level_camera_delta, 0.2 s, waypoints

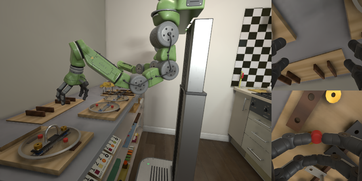R -161 291 1438, 0 100 0, 51 1 -86, 11, tips 19 -13 130, 18 14 130, -18 6 131, -18 -5 131. L -320 194 644, -28 94 19, -57 0 -82, 96, tips 18 56 146, 18 -56 146, -18 -55 147, -18 56 147. Base. Camera 344, 1 22 98, 100 -3 0

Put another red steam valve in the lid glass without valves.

R506494445500499500489t499509495i500484491m500484490r500516490 L500500499500500500501t500500500i500500500m500500500r500500500
